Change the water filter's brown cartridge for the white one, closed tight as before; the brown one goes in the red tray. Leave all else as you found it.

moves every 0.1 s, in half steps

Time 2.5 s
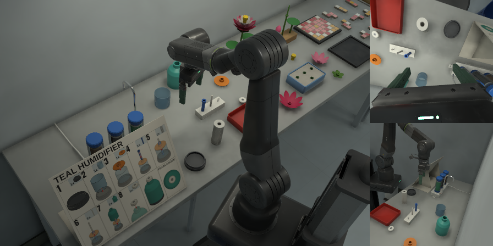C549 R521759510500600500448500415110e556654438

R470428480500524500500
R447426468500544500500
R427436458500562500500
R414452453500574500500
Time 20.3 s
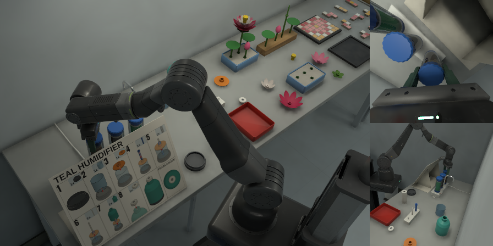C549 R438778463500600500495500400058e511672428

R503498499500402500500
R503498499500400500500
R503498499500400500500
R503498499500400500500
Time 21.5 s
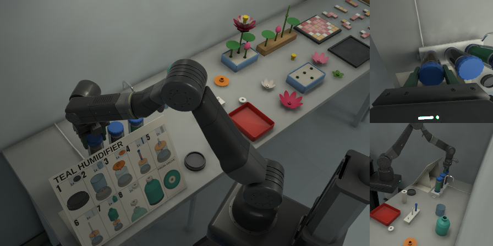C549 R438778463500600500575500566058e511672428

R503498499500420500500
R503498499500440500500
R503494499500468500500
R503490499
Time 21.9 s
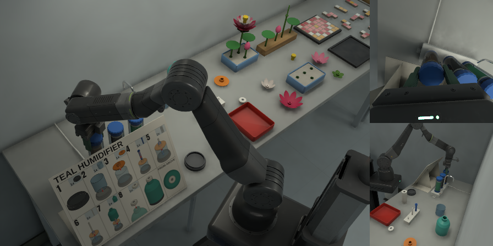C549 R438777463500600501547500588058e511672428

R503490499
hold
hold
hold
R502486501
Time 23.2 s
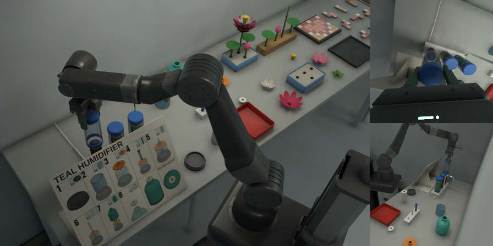C549 R438748463500600500547500588058e520666426

R462452499
R436482498
R417512495500502500500
R415542494
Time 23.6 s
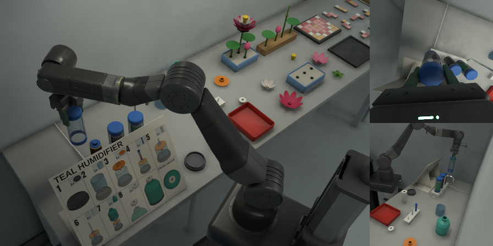C549 R422746462501600500548499588058e510673427

R426564495499504502500
R445580496
R462592499499502502500
R478598500500502500500
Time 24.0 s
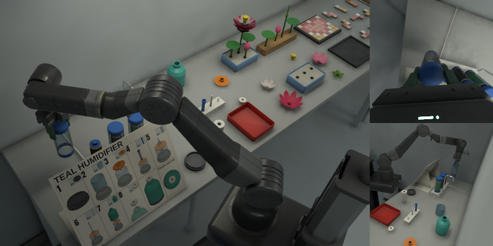C549 R411765461500600500550500587058e496685428

R487600500502504501500
R494590499
R500574500
R502556501
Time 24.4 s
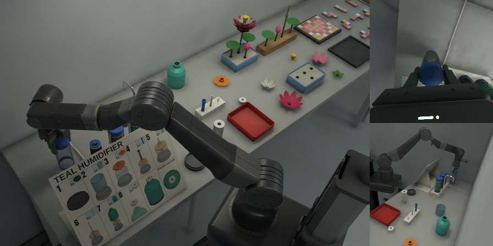C549 R409784461500600500551499586058e491692429

R504538502
R504522500
R503512499499500502517
hold
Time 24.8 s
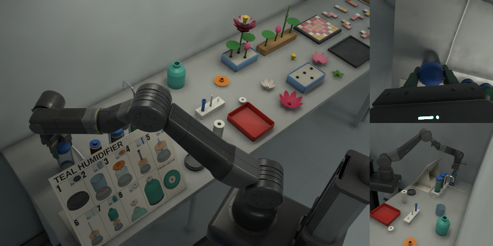C549 R409789461500600500551500586058e489694429

R502500501
hold
hold
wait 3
R504484502
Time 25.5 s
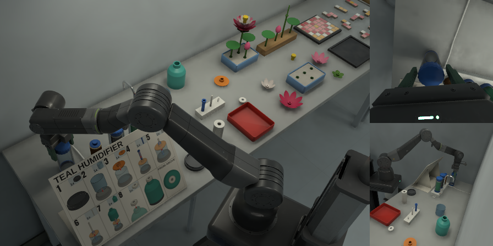C549 R409789461500600500551500586075e489695429

R504466500
R504440500
R509420500500500500461
R535420502500502500500
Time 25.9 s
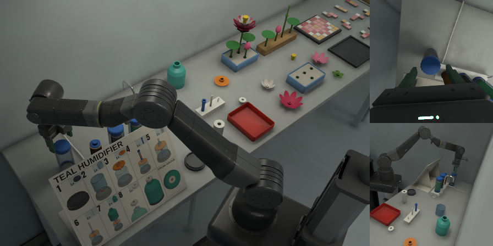C549 R411775461499600500551500586075e493690429

R568432504500504500500
R592456505500504500500
R604482504499504497500
R597508505499504497500
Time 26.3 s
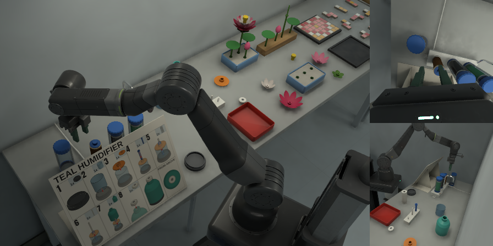C549 R430768462500600500554500584036e507675428

R579524505500504500500
R546536502
R518542500500500500465
R502534501
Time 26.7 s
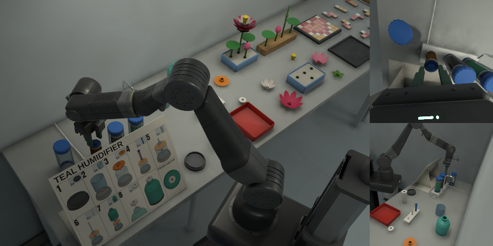C549 R439776463500600500555500584036e512671428

R502520501
R503506499
hold
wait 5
R503490499
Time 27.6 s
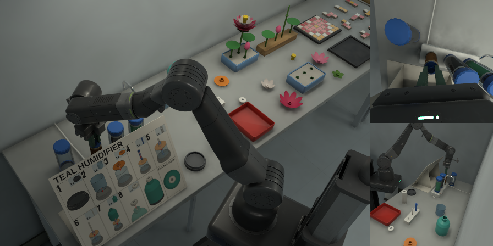C549 R438778463500600500555500584016e511672428

R503478499
R502462501
R502454501
R503462499
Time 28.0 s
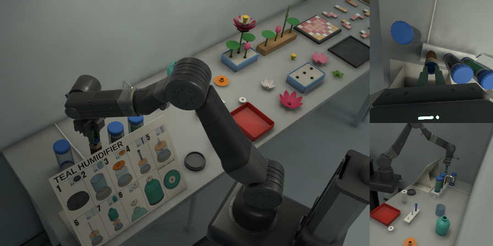C549 R438772463499600500555500584016e513670428

R503474499
R502486501
R502494501
hold
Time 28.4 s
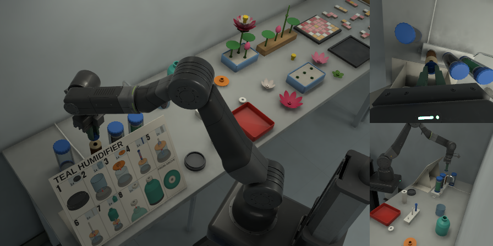C549 R438768463500600500555500584016e515669428

hold
R501488503
R500478509
R494476533500502500500
R487480561500504500500
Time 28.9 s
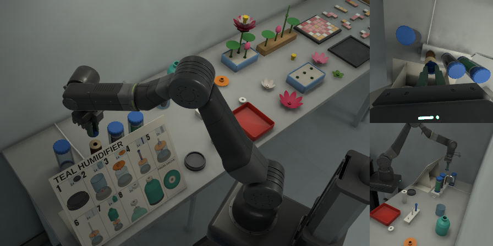C549 R438764466500600500555500583016e515669429

R483496581500508500500
R480512591500510500500
R481532589500510500500
R482548583502510501500
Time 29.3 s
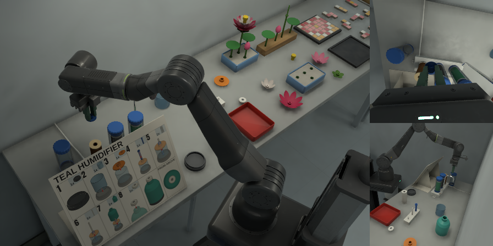C549 R433767485500600499561500580016e507678439

R485566569502510501500
R488578554500512500500
R492588541500512500500
R494592529502510501500
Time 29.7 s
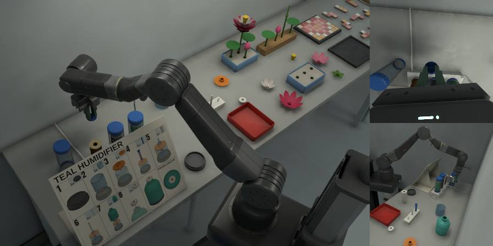C549 R430784497501600499567500574016e499689448

R497594519502508501500
R499592511502506501500
R502580505
R502564501499502502500
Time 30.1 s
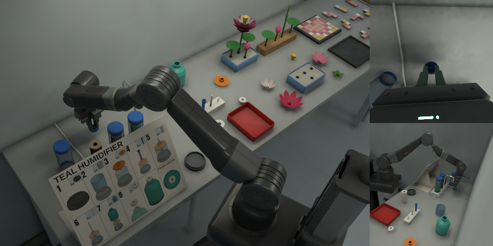C549 R429804500500600500570500571016e493699452

R501544498
R501528498
R501518498
R503510499500500500520
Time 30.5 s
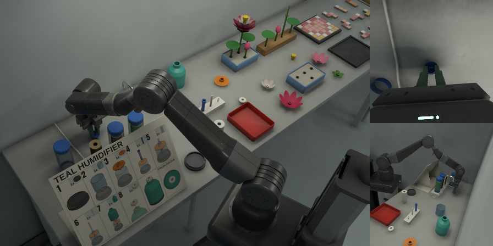C549 R429811500500600500571500571016e491703453

R503504499
hold
hold
hold
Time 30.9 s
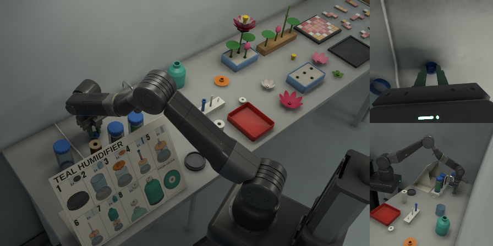C549 R429812500500600500571500571035e491703453

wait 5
R501498498
hold
hold
hold
R501486498
R501472498500500500524
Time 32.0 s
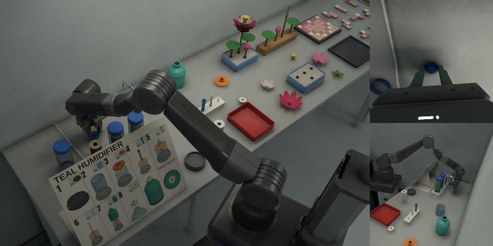C549 R429812500500600499571500571036e491703453

R501448498
R503426499502498501500
R504410493502496501500
R505402487500494500500
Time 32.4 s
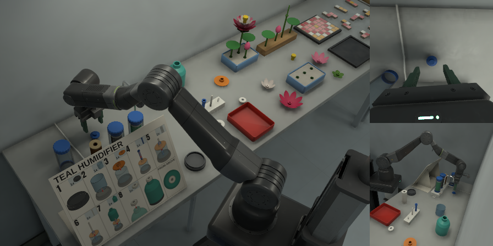C549 R429800500500600500570500571060e496695450

R506400480498492499500
R508402471500490500500
R513410457500490500500
R516418443500490500500
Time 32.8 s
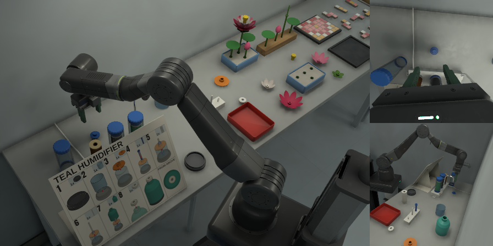C549 R431776493499600500565500576060e503684444

R520436427500490500500
R524452415500490500500
R523472408499490497500
R523494408498490499500
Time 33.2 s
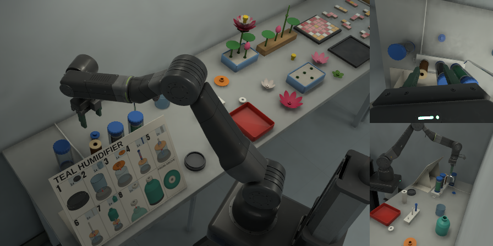C549 R435765476500600500559500581060e511673434

R520526422500492500500
R516552443500494500500
R509570469
R506574489
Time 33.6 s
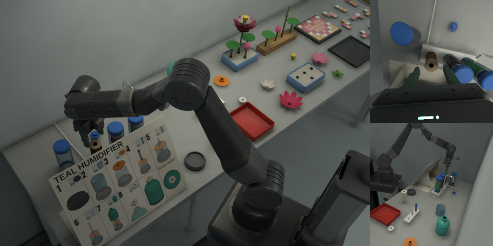C549 R438775463500600500555500584060e511672428

R504562497
R503544499500500500460
R503528499500500500460
R502516501500500500460
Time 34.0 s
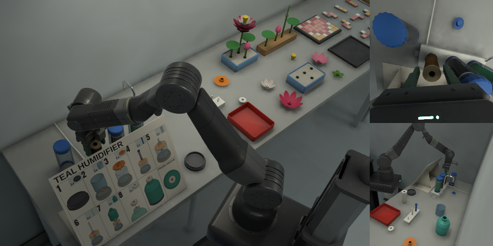C549 R438786462500600500555500584060e507675429

hold
hold
R503498499499500502460
R503498499499500502490
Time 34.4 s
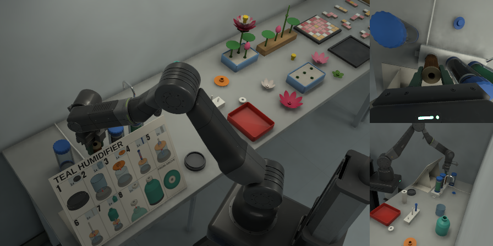C549 R438787463500600500555500584040e507676429

R503498499500500500490
R502498501500500500490
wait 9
R502490501
R502478501
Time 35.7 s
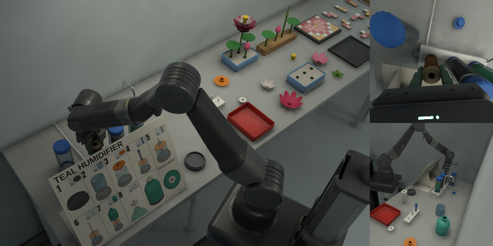C549 R438787463500600500555500584040e507676429

R502466501
R502454501
R502446501
R504428502
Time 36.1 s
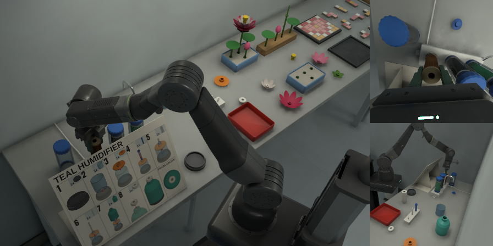C549 R438780463500600500555500584040e510673429

R506416501
R505420503500502500500
R512414508500506500500
R519402515500508500500
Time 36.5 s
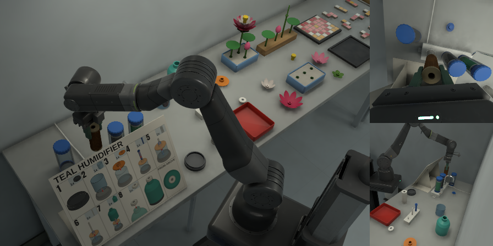C549 R439762464499600500557500582040e517667427

R529400522500512500500
R539408529498514499500
R552422543499518497500
R566440555501520498500
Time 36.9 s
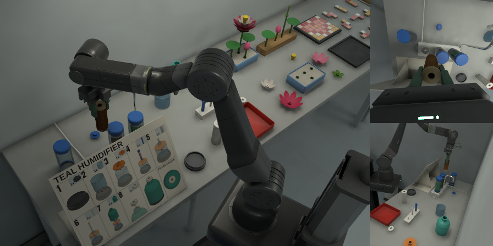C549 R447742470500600500565500576040e527662428

R576464562500522500500
R582482563500522500500
R587494563500522500500
R589498559500522500500
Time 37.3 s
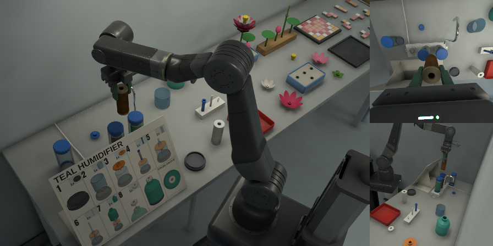C549 R465737484500600500577501564040e538658431

R593498555501522498500
R596498550501522498500
R596498545502522501500
R598498542502524501500
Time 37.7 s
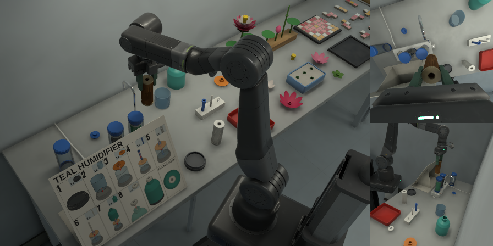C549 R482737494500600500585501552040e548654432

R601498536501524498500
R601498535501522498500
R601498532501522498500
R602498528500522500500
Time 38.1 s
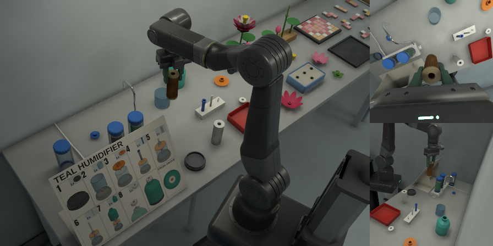C549 R507737504500600500594500534040e558652431

R603498527500522500500
R603498527501522498500
R602498528501522498500
R602500528501522498500
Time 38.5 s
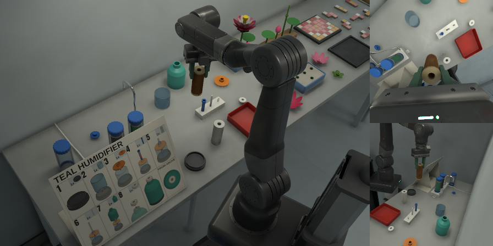C549 R529737510499600500598501518040e565651429

R603502527500522500500
R602508526500522500500
R601512527501524498500
R599520527499522497500
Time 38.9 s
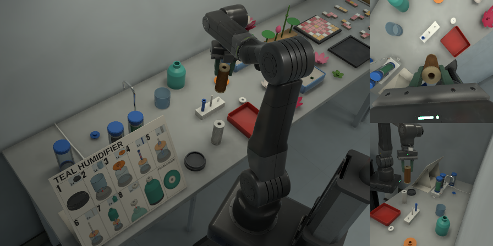C549 R552739516499600500600501500040e569650430

R597530526499522497500
R593540526501522498500
R587550523501522498500
R581562522501520498500
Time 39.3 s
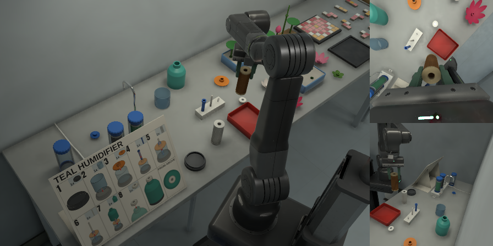C549 R572748522500600500599500484040e571652437

R569574520500516500500
R556584513500514500500
R542592510501512498500
R530594507501508498500
